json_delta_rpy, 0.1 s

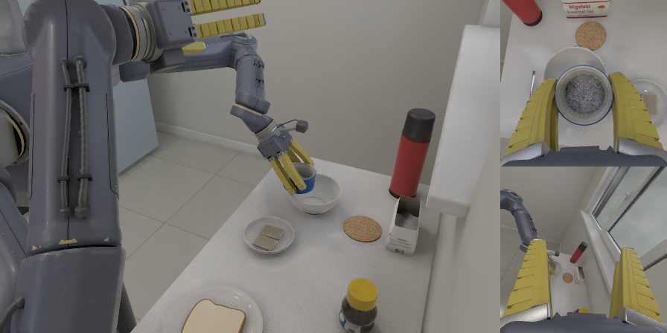R 457 -84 560, 57 81 -11, 78 -49 40, 110. L 591 166 110, 60 -12 -79, -20 -98 0, 83. Camera 570 -668 687, -12 83 -54, 99 13 -2

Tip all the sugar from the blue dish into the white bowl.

{"left": {"position": {"x": 0.0, "y": 0.3, "z": -0.2}, "grip": 0.66}}
